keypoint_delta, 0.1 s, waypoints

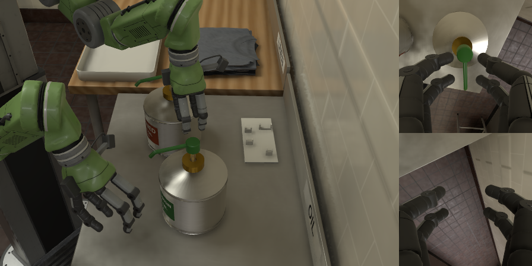R -153 659 470, 37 91 -20, 85 -41 -32, 54, tips 18 -35 146, 18 35 146, -18 35 146, -18 -35 146. L -18 623 707, 8 99 -9, 25 -11 -96, 32, tips 18 24 147, 18 -24 146, -18 -24 147, -18 24 146. Base. Camera 938, 0 68 73, 100 0 0

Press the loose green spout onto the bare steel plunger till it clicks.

R500499499495502504503500502t500500500i500500500m500500500r500500500 L467475532543472458547496454t500500500i500500500m500499500r500500500 B500501500
